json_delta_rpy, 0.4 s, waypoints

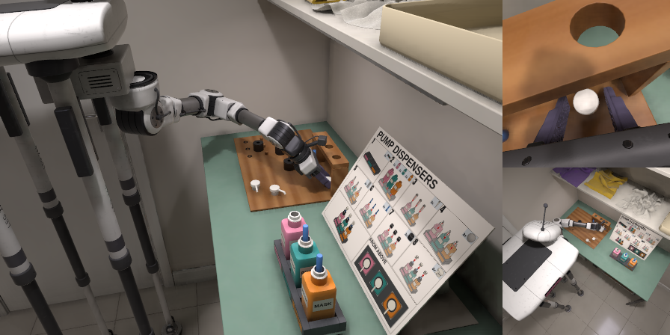R 775 -46 31, 64 -9 -76, -14 -99 0, 48. Base. Camera 406 -1012 703, 11 85 -52, 98 -17 -6

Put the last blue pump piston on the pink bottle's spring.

{"arm": {"grip": 0.18}, "base": {"forward": -0.1, "left": -0.1, "turn_left": 0.0}}
